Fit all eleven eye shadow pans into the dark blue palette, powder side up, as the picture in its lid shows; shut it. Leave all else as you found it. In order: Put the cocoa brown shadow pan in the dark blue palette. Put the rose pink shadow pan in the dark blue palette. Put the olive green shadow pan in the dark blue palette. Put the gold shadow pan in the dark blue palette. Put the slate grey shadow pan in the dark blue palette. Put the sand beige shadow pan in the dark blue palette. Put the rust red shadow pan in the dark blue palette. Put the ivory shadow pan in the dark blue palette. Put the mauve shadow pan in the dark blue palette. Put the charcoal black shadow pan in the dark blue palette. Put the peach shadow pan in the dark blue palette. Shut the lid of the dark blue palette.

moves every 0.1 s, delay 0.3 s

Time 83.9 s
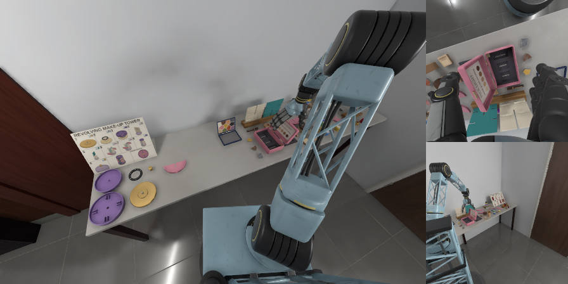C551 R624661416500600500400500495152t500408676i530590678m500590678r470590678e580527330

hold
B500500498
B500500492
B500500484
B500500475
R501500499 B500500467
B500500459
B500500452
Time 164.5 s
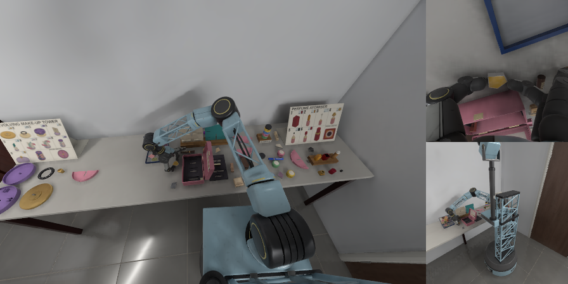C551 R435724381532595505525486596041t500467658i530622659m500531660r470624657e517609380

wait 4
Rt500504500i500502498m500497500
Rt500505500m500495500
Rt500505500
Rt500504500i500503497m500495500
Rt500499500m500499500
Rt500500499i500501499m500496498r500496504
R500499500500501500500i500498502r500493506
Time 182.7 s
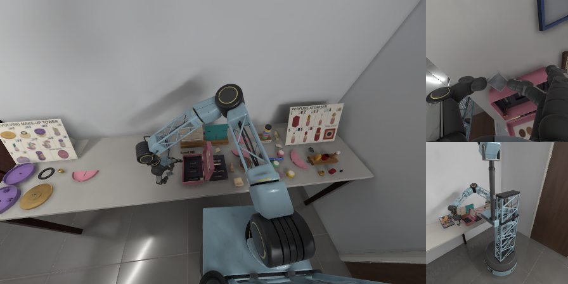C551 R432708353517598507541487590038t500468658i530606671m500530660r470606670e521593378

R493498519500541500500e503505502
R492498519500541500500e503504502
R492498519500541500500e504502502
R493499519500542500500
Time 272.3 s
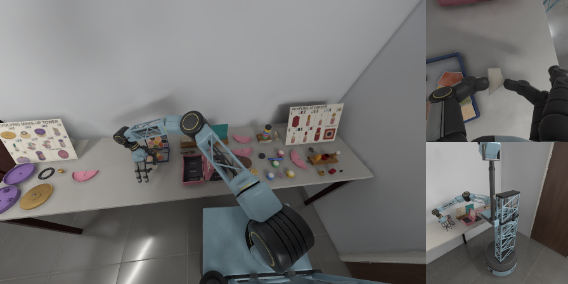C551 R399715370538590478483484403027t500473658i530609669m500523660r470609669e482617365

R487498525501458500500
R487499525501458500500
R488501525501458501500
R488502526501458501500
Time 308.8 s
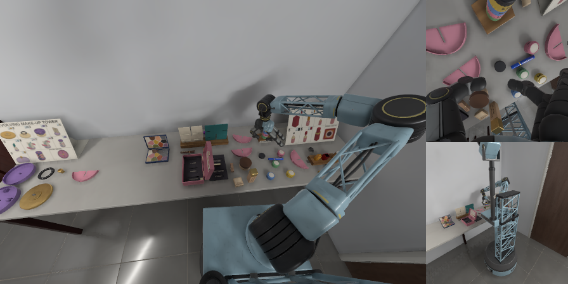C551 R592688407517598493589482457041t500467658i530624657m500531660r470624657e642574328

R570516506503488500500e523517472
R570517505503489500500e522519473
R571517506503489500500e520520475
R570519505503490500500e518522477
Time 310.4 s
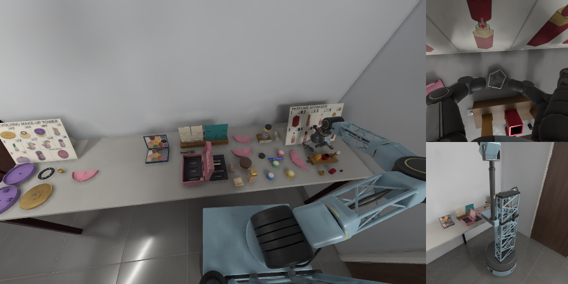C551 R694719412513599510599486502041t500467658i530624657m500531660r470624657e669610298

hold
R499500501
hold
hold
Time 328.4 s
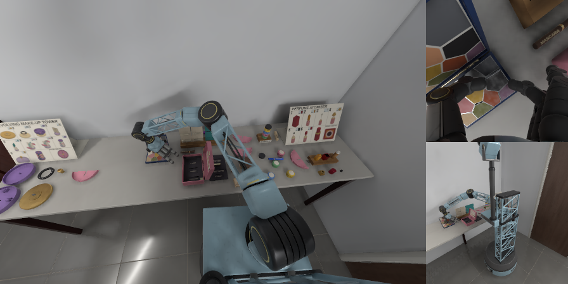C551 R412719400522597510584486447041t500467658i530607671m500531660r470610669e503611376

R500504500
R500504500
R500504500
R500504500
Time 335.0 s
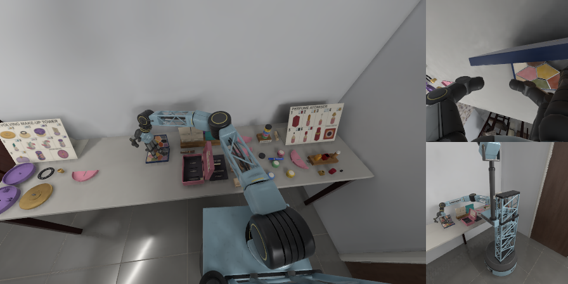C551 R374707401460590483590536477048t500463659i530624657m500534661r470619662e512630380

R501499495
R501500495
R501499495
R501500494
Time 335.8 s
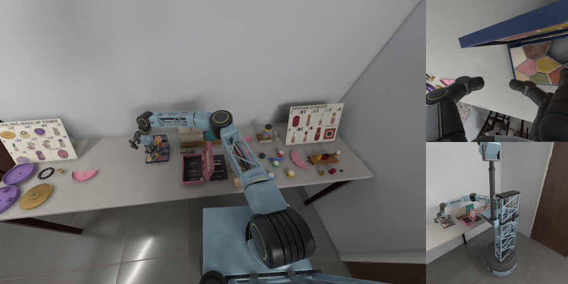C551 R375707397460590483590536477048t500463659i530624657m500534661r470619662e514629381

R501500494
R501500494
R501500495
R501500495
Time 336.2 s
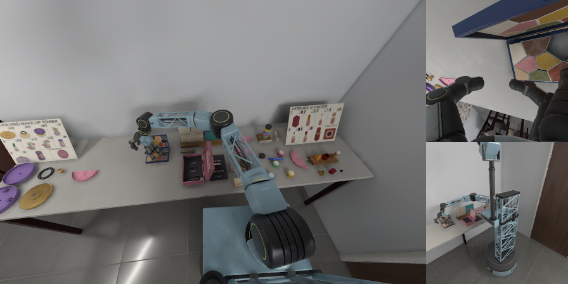C551 R375707395460590483590536477048t500463659i530624657m500534661r470619662e514628381

R501500494
R501500494
R501499495
R501500495
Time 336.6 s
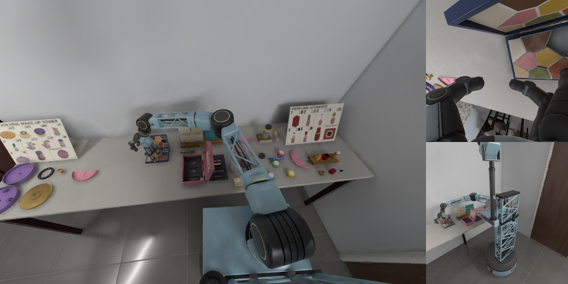C551 R375707393460590483590536477048t500463659i530624657m500534661r470619662e515628381

R501500494
R501500494
R501499495
R501501497
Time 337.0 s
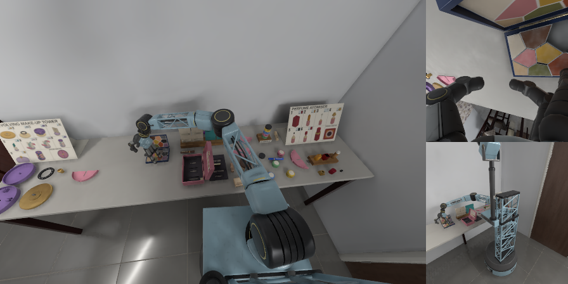C551 R376707391460590483590536477048t500463659i530624657m500534661r470619662e516627381

R500503499
R500505500
R500505500
R500505500
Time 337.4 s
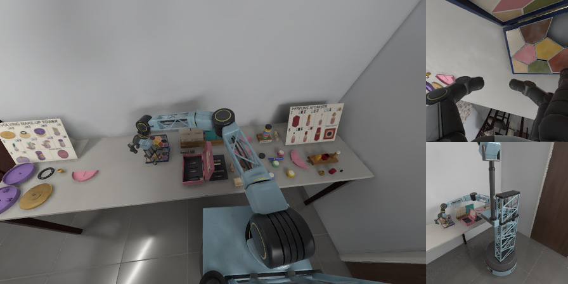C551 R376708389460590483590536477048t500463659i530624657m500534661r470619662e516627381

R500505500
hold
R500499500
hold
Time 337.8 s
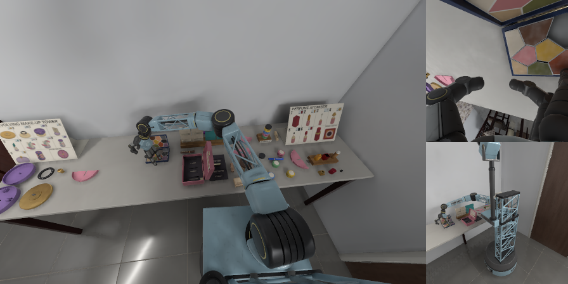C551 R376710389460590483590536477048t500463659i530625657m500534661r470619662e516628381

hold
hold
hold
Ri500499501
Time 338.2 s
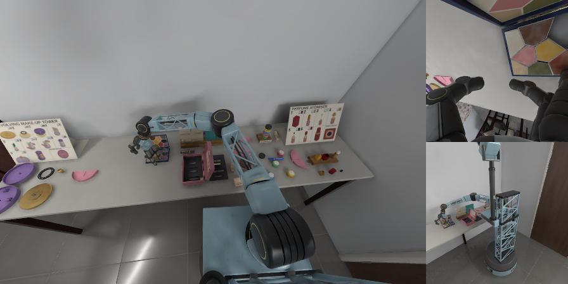C551 R376710389460590483591535477048t500463659i530625656m500534661r470619662e515628381

R501499500
R501495500
R500493500
R500494500
hold
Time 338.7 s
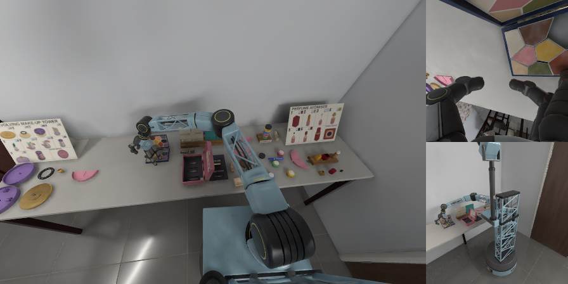C551 R376710389460590483591536477048t500463659i530625657m500534661r470619662e516628381

Ri500501500
hold
hold
R506497501500502500500t500502499m500499499
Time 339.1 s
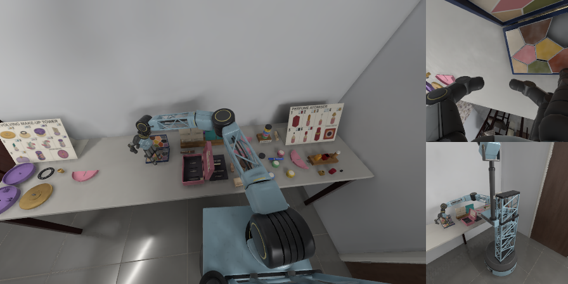C551 R376708389460590483590536477048t500463659i530624657m500534661r470619662e516627381

R514492502500505499500i500499500m500497499r500505495
R528484505500510497500t500501499i500501499m500499500r500506495
R540478508499514496500t500501500i500501499m500497499r500505495
R552473511499517495500i500503497m500501500r500504497
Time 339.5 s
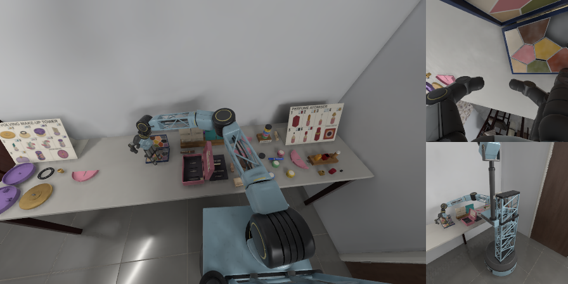C551 R378707389460590484590536476047t500463658i530624658m500534660r470619662e517626382

R559470512498519495500i500504496r500503497
R561468513497521495500
R562470513496522495500i500503497
R563471513496522494500e551464494
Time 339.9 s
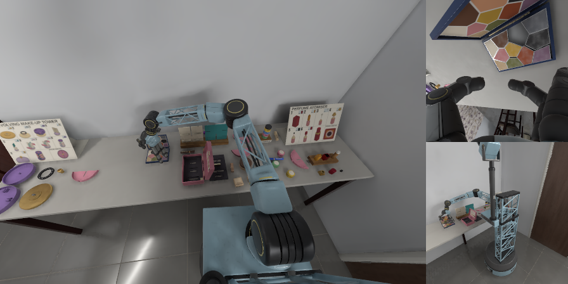C551 R394698392462592491585531457045t500464658i530621660m500532660r470623658e531615384

R564472513496522494500e550466491
R563472514496522495500i500503497e549464487
R563473515495522496500
R564475516495522496500i500503497
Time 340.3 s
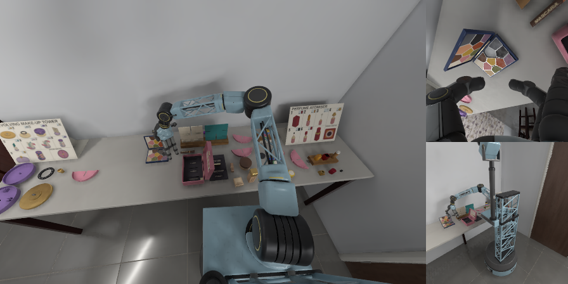C551 R419686398466594499569524432046t500465658i530620661m500533660r470625657e552598383

R565478517494522497500i500503497
R565480518494522497500i500503497
R565482519494522498500i500507494e547482479
R566485520494522498500
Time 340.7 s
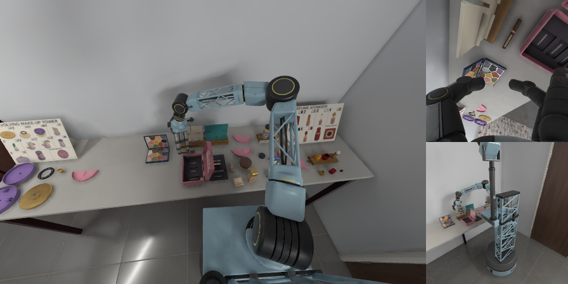C551 R445676404470595503546517413046t500465658i530618662m500533660r470625657e572584377

R567488520494522499500i500508493
R567490521495521499500i500503497
R566493520496520500500
R567497521496520500500e541495474
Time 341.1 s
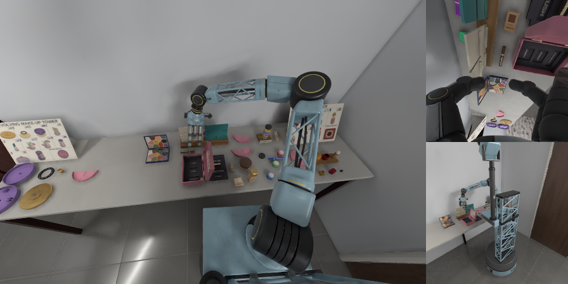C551 R471670411473596504517509402046t500465658i530623658m500533660r470625657e591576368

R568500521496520501500
R568503522496520501500
R567505522497519501500
R567508522498519501500
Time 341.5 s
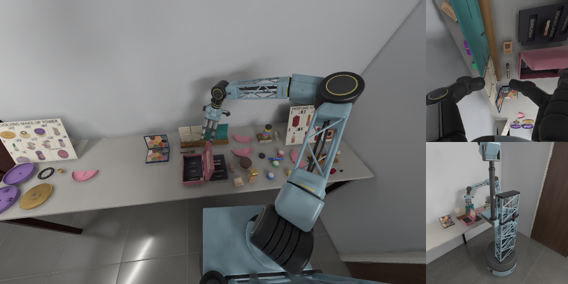C551 R498667419474596506488503401046t500465658i530625657m500533660r470625657e609571357

R567511521498520502500e531505477
R566512522498520502500e529508479
R565514522498520502500e526509481
R564516523499520502500
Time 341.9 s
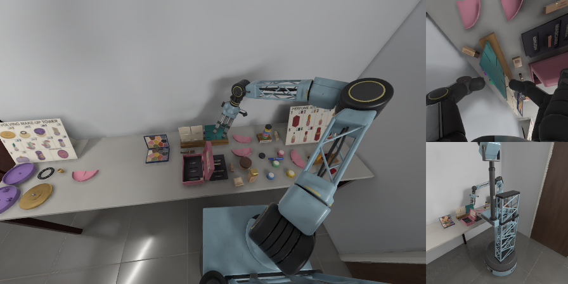C551 R526669428474596509462498408046t500465658i530625657m500533660r470625657e623571347

R564517523499521502500
R564519524499522502500
R562520525499523502500
R561521526500524501500
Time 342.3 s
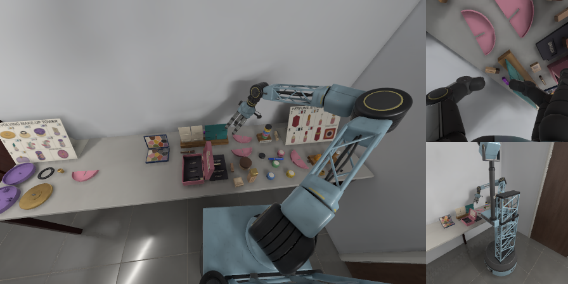C551 R552675437473595514437494422046t500465658i530625657m500533660r470625657e634575339

R559522526500525501500
R558523526500525501500e508512498
R558524527501525501500
R558524527501526501500
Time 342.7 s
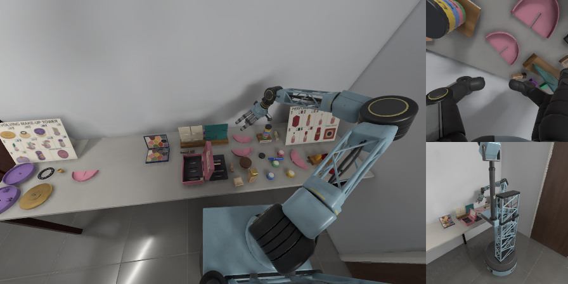C551 R577683447476595521416491446046t500465658i530625657m500533660r470625657e640579335

R556523527501526501500
R551521525501524501500
R544518522502520501500
R531513516502515500500
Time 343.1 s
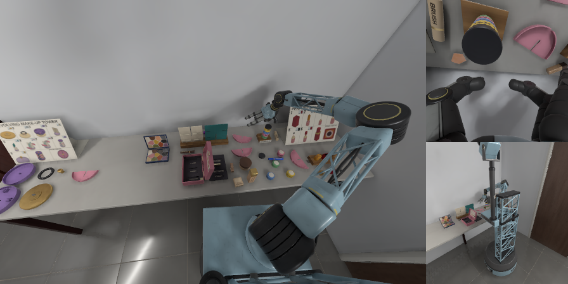C551 R598692456482594527404489475046t500465658i530625657m500533660r470625657e642584335

R518508510501510499500
R508503505
hold
hold
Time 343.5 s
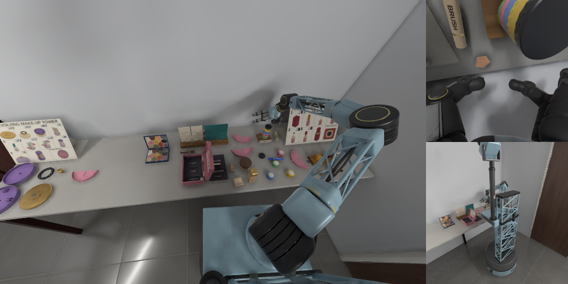C551 R617700466489594533401486504046t500465658i530625657m500533660r470625657e642589338

hold
R499500500500500500500
hold
hold
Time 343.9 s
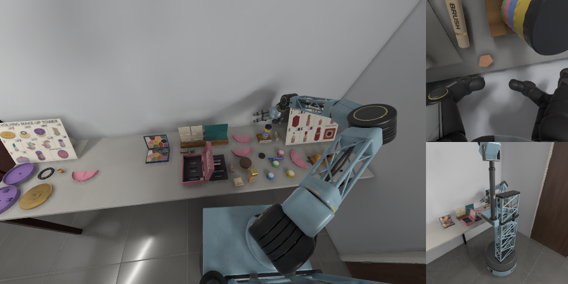C551 R619700466490594533401487507046t500465658i530625657m500533660r470625657e642589339

R501501501500501500500
R503503502500502500500
R507506503499504500500
R509509504499505500500
R510513505499505500500
R509516505499505500500
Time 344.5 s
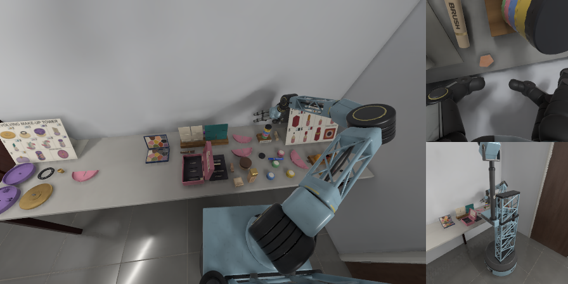C551 R619701467491594533401487508046t500465658i530625657m500533660r470625657e641589339

R508519503500504500500
R505521502
R503521501500501500500
R501520501500501500500
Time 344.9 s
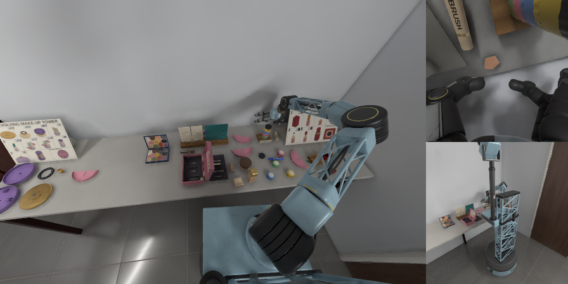C551 R624706469493594532402487516046t500465658i530625657m500533660r470625657e640593342

R500520500
R499517499
R500512500
R499507500
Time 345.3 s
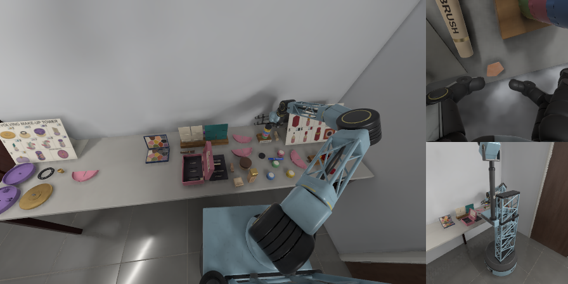C551 R625715469493594533402487518046t500465658i530625657m500533660r470625657e640598344

R500503500
hold
hold
hold
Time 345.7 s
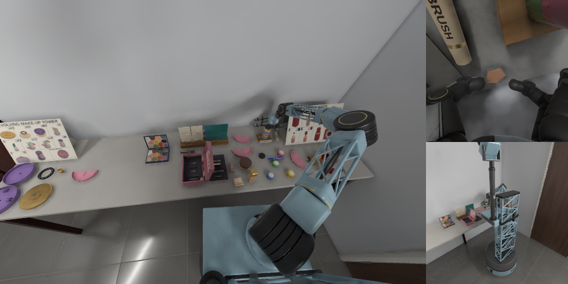C551 R625720469493594533402487518046t500465658i530625657m500533660r470625657e640601345

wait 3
R500501499500501500500
R500503499
R500505499
R500506499
R500506498
R500505498
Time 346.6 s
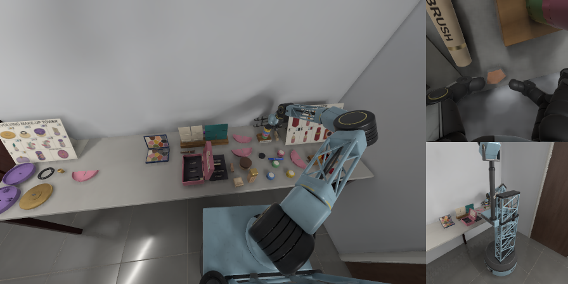C551 R625720469494594533403487518046t500465658i530625657m500533660r470625657e640601345

R500504499
R500503500
R500503501
R500502501
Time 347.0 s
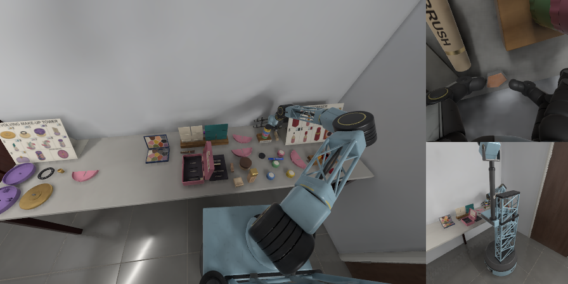C551 R625723468494594533403487518046t500465658i530625657m500533660r470625657e640602345

R500502502
R500502502
R500503502
R500500499
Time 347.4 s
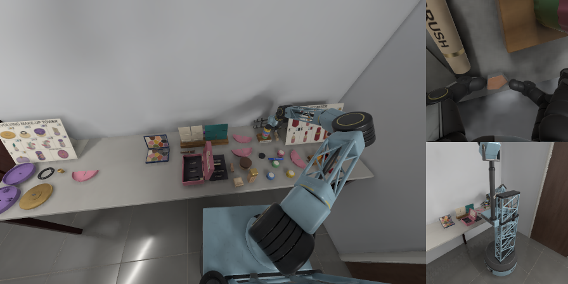C551 R625724469494594533403487518046t500465658i530625657m500533660r470625657e640603345

hold
hold
Rt500499500
hold
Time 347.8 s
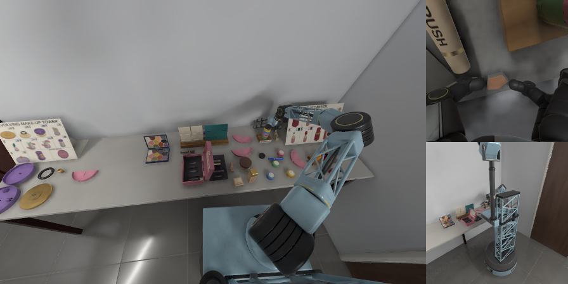C551 R625724469494594533403487518045t500465657i530625657m500533660r470625657e640603346

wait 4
Rt500502500m500497500
Rt500503500m500495500
hold
Rt500506500m500495500
Rm500495500
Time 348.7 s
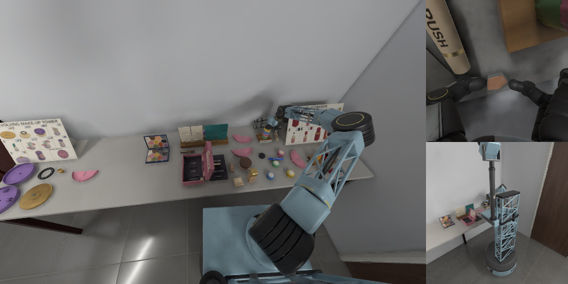C551 R625724469494594533403487518044t500465658i530625657m500532660r470625657e640603346

Rt500505500
Rt500500499i500498501m500497499r500498502
Rt500501499i500493506m500495498r500493506
R500499500i500493506r500493506
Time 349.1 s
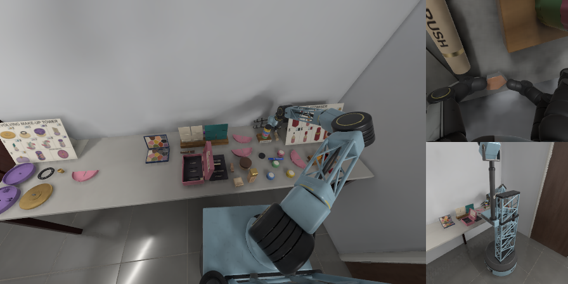C551 R625724469494594533403487518036t500469658i530625657m500529661r470625657e640603346

R500496500t500502499i500493506m500495498r500492506
R500492500i500492506r500492506
R500489500t500503499i500492506r500492506
R500489500i500492505r500492505
R500492500
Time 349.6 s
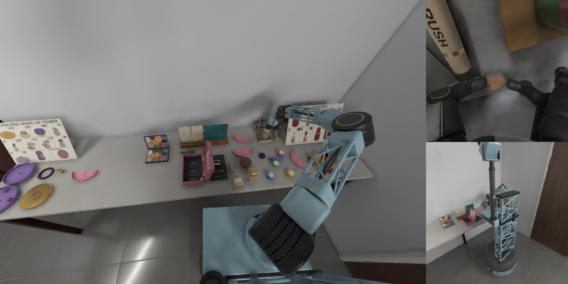C551 R625724469494594533403487518036t500468658i530618663m500528660r470618663e640603345

R499495500i500496503r500496503
hold
hold
R500500500
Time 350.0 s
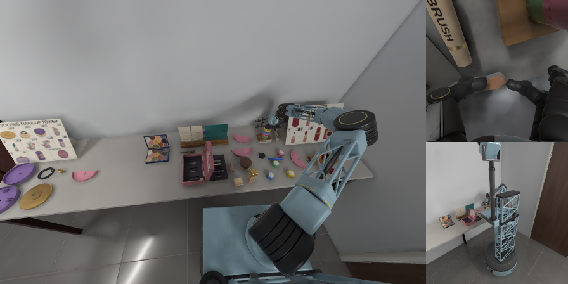C551 R625720469494594533403487518036t500468658i530608669m500528660r470608669e640600345

Ri500501499r500501499
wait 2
R500497500i500499500r500499500
R500493500
R500487500
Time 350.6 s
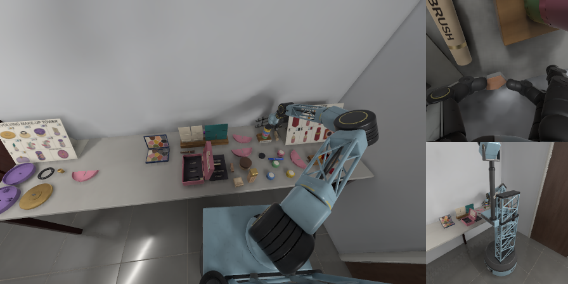C551 R625719469494594533403487518036t500468658i530607670m500528660r470607670e640600345

R499482500
R497477499500499500500
R494475497500498500500
R487475495499496500500
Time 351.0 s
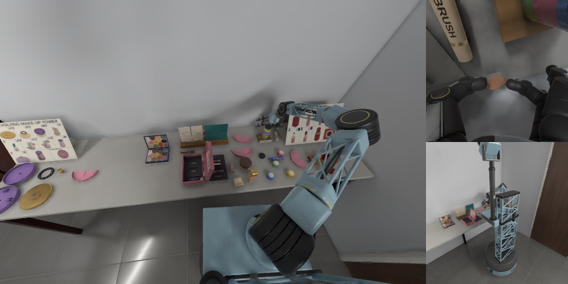C551 R625716469494594533403487518036t500468658i530606670m500528660r470606670e640598344

R479474492499493501500
R469472488499490501500
R462470484499488501500
R453467481500486501500
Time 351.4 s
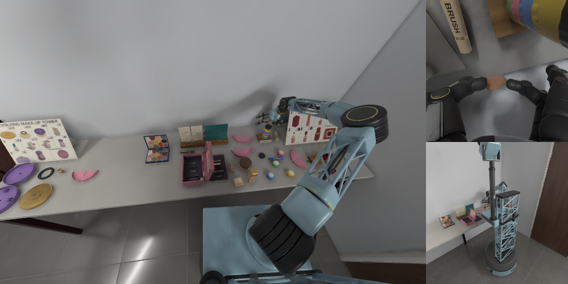C551 R621706467492594532402487515036t500468658i530606670m500528660r470606670e640592342

R447467478500485501500
R444467476500485501500
R443468475499485502500
R443470474499485502500
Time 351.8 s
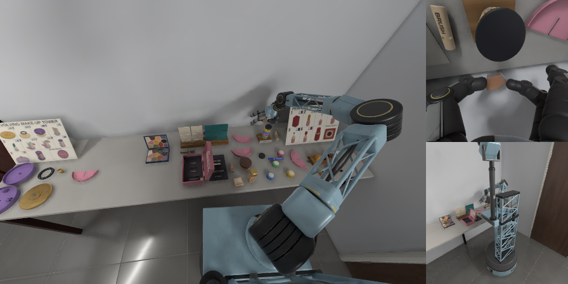C551 R605694461486594530401486498036t500469658i530606670m500528660r470606670e640584338

R442471473500486502500e496483493
R441472473500486501500e494483494
R440475472500486501500e491485498
R440478472500486501500e489486500
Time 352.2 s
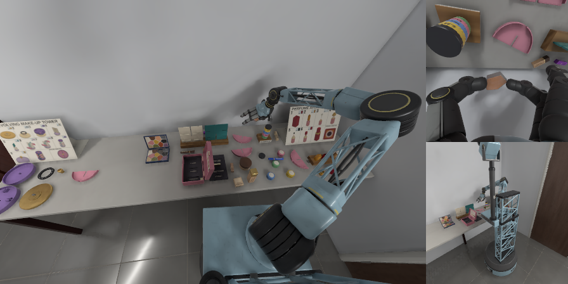C551 R582681451479594527404485478036t500469658i530606670m500528660r470606670e638574334

R439480472500486500500e488487503
R438483472500486500500
R437487472500486500500
R437491471500486500500
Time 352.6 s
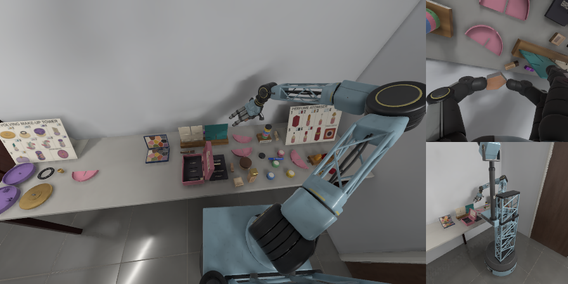C551 R558671440474594523410485460036t500469658i530606670m500528660r470606670e634566332

R437493471500486500500
R436498471499486500500
R437501472499486500500
R437505473500486500500e474504524
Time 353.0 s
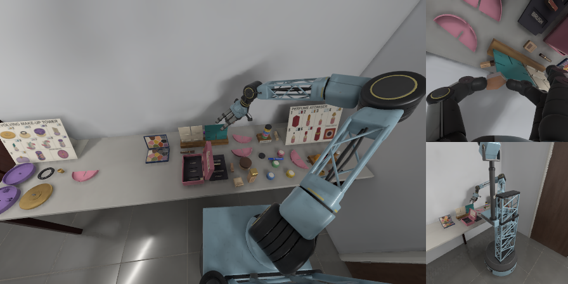C551 R536667430472594519418486445036t500469658i530606670m500528660r470606670e627561336

R437508472500485500500e472506526
R438512472500485500500e470509529
R439515472500484500500e468511530
R441520470500484500500e466516531
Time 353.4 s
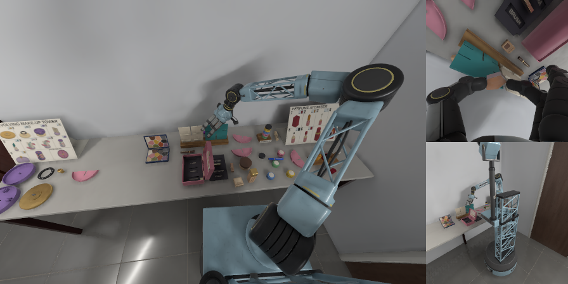C551 R507667417469594513432487428036t500469658i530606670m500528660r470606670e617559344

R443523470500483500500
R444526469500482500500
R446529469500482500500
R448532468499481501500
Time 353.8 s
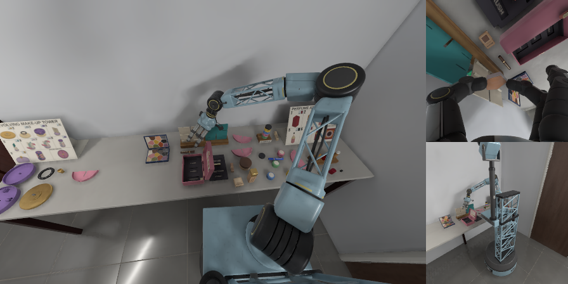C551 R482675405468595505449487415036t500469658i530606670m500528660r470606670e603564356

R449533468499480501500
R450534467499480501500
R451535468500479500500e455538526
R453536468500477500500
